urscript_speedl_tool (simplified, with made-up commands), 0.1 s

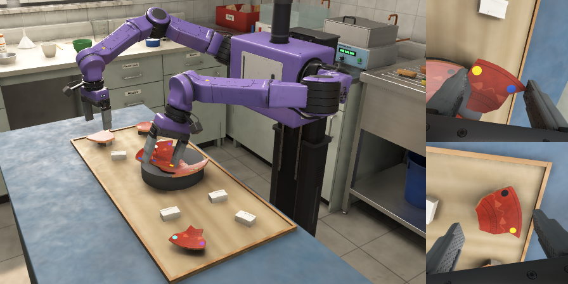R -391 574 1310, -1 100 4, -75 -3 66, 94. L -138 545 984, -34 92 -20, -81 -39 -44, 77. Base. Camera 672, 0 44 90, 100 -1 0

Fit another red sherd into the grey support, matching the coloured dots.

right: speedl(in_tool([-0.005, 0.001, 0.000, 0.00, 0.00, 0.00]), a=5)
right: rq_move(0)
left: speedl(in_tool([-0.092, 0.043, 0.006, 0.00, 0.03, 1.15]), a=5)
left: rq_move(63)
set_base([0.000, 0.000, 0.00])
